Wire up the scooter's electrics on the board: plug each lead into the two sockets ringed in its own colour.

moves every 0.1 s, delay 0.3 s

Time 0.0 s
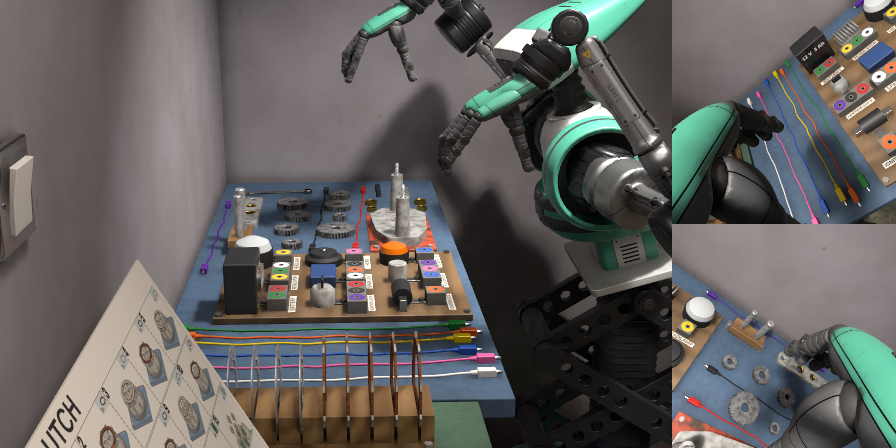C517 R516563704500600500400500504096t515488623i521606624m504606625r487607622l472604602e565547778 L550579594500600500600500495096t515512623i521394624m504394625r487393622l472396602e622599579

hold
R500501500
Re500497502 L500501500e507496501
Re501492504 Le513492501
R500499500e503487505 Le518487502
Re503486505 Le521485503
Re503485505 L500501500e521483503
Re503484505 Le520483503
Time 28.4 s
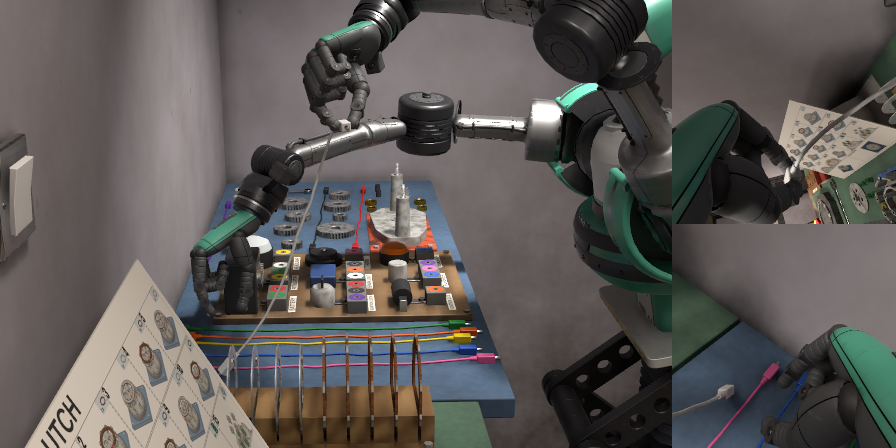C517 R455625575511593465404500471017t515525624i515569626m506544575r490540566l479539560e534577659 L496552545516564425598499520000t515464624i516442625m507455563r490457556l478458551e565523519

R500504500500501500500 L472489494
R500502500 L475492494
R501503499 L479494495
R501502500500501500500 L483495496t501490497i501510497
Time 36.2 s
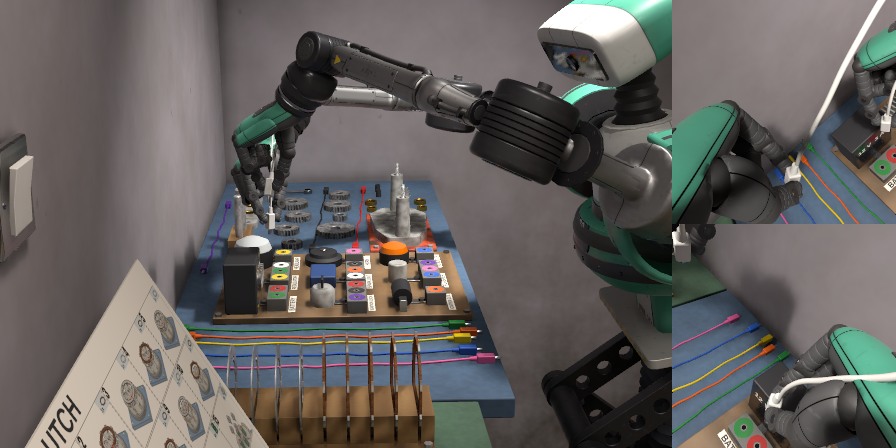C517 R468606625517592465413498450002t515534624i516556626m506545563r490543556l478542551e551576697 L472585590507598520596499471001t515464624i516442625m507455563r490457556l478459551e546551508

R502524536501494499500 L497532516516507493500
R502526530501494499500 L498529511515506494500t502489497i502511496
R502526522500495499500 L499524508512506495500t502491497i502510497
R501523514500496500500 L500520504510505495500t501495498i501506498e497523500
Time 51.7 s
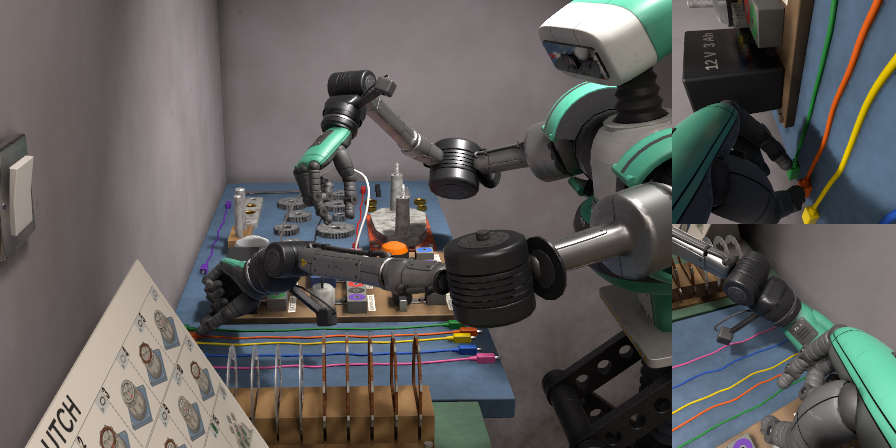C517 R496602611523593471421501438016t515525624i515568625m506544574r490540566l479539559e551605691 L447640592424565501500501400007t515469624i515438625m507457574r490460566l478461560e539592509

hold
Lt501497500i500501500
Lt500494500i500504501
hold
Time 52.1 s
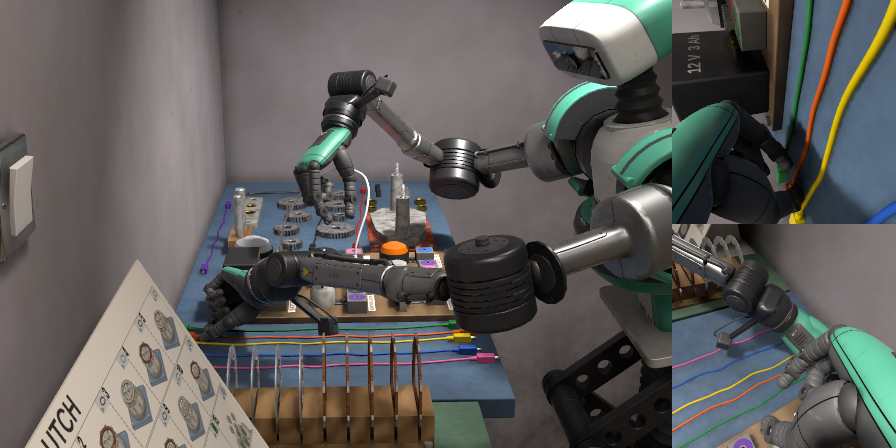C517 R496602611523593471421501438016t515525624i515568625m506544574r490540566l479539559e551605691 L447643592424564501500501400007t514469624i515438625m507457574r490460566l478461560e539594509

Lt501494500i501506500
L500502499t500495500i501508499
Lt500495500i501509499
Lt500495500i501508499
L503499498t500494500i501509498
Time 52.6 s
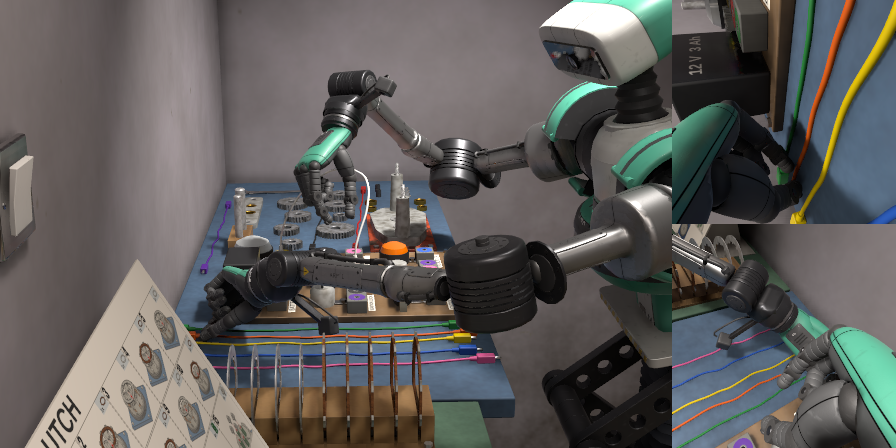C517 R496602612523593471421501438016t515525624i515568625m506544574r490540566l479539559e551605691 L447643592424564501499501400001t515464625i515440626m507457574r490460566l478461560e539594509

L507496498t500494499i501509497
L513495499t500494499i501505499
L517495500t501493497i502510497m500500499r500500499l501500499
L517500500t501492496i502512496m500500497r500500497l501500497
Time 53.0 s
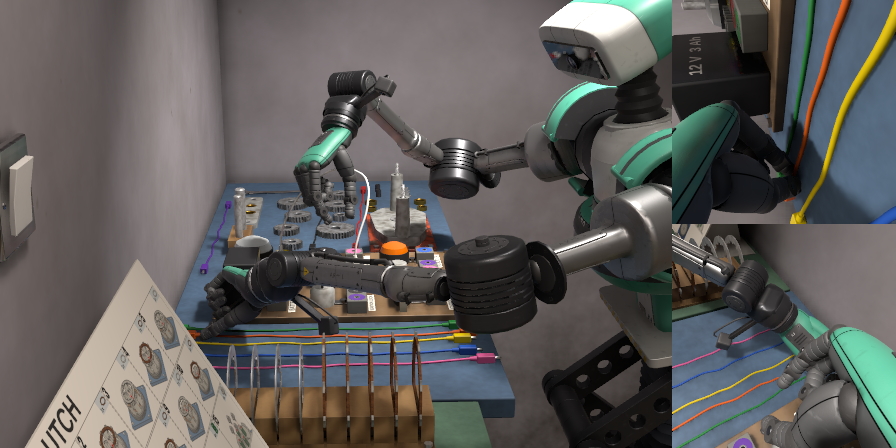C517 R496602612523593471421501438016t515525624i515568625m506544574r490540566l479539559e551605691 L447643592424564501499501400000t515459625i516445627m507457574r490460566l478461560e539594509

L514503501i502513496
L508504500t501490497m500500497r500500497l501500497
Lm500500497r500500497
L500500500m500500497r500500497l500500498
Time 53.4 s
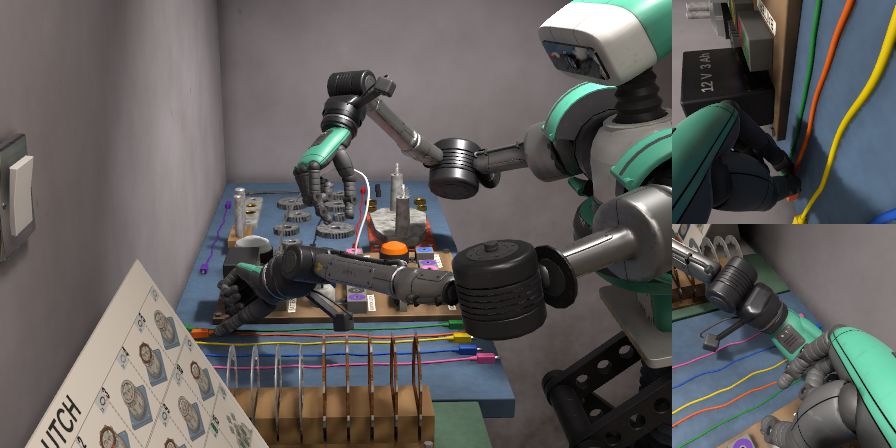C517 R496602611523593471421501438016t515525624i515568625m506544574r490540566l479539559e551605691 L453641592424564501500501400000t515460625i516445626m507457573r490460565l479461558e541594505

Lm500500497r500500497l500499498
Lm500500497
Lm500500497r500499498l500499499
hold
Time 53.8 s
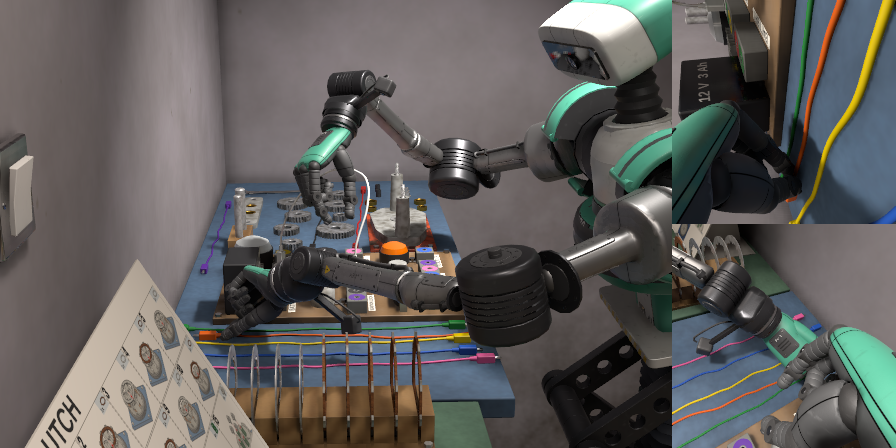C517 R496602611523593471421501438016t515525624i515568625m506544574r490540566l479539559e551605691 L455642592424565501500500400000t515460625i516446626m507457569r490460561l479461555e542595504

Lt501495498i501506498m500500501r500499501l500500501
Lt500504499i499496500m500500506r500501503l500501504
Lt500511499i499490499m500500506r500501506l500501503
Lt500512499i499488499m500500506
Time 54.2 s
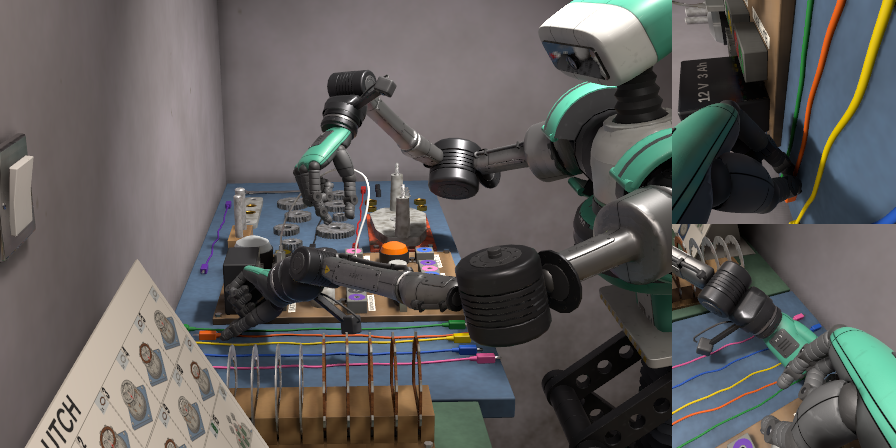C517 R496602611523593471421501438016t515525624i515568625m506544574r490540566l479539559e551605691 L455642592424565501500500400000t515460625i516446626m507457566r490459559l479460553e542595504

Lt500508500m500500502r500499503l500500502
Li500496500m500500502
Lr500500501
L500498500i500501500l501500502
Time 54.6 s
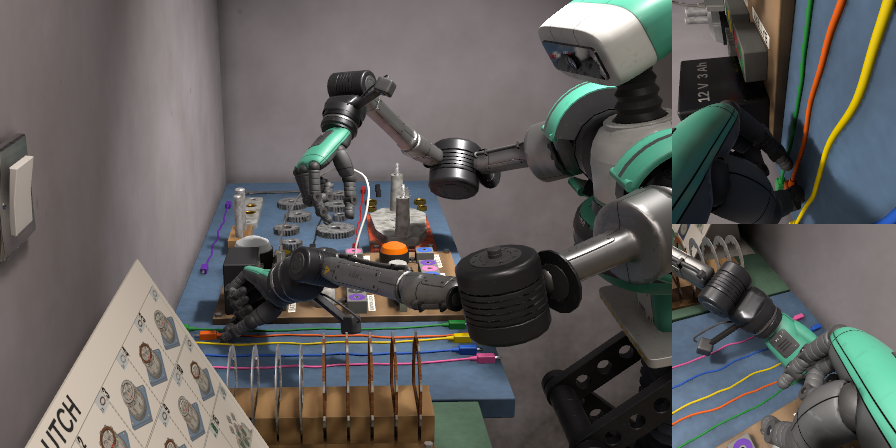C517 R496602611523593471421501438016t515525624i515568625m506544574r490540566l479539559e551605691 L455642592424565501500500400006t515469624i516438625m507457572r490460564l478461557e542595504

L497488500
L492476500
L488466500
L487466500e494480505
L491477500
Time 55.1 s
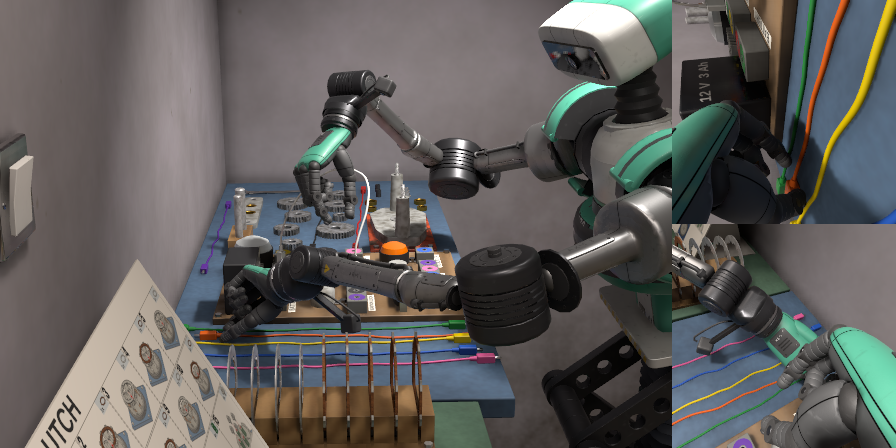C517 R496602611523593471421501438016t515525624i515568625m506544574r490540566l479539559e551605691 L455642592424565501500500400011t515472624i516435625m507457574r490460566l479461559e542594504

L496491500
L500499500
hold
hold
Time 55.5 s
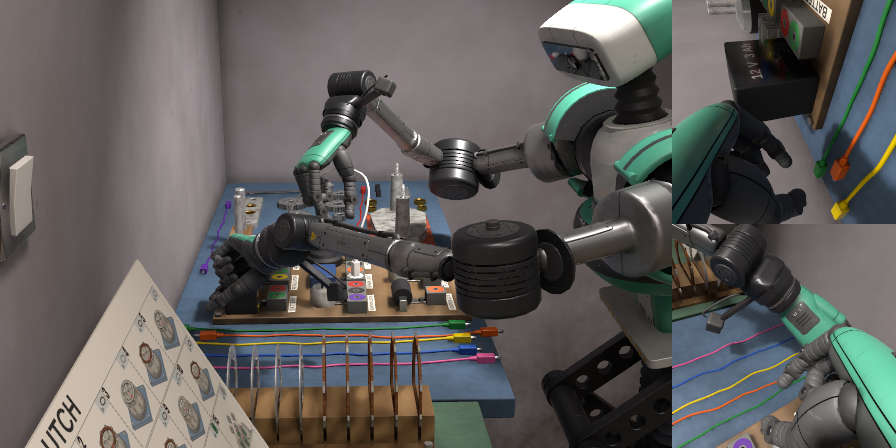C517 R496603612523593471421501438016t515525624i515568625m506544574r490540566l479539559e551605691 L450629592424565501500500400011t515472624i516435625m507457574r490460566l479461560e540587505

L500511500
L500523500
L500531500500499500500
L500530499
L500524500
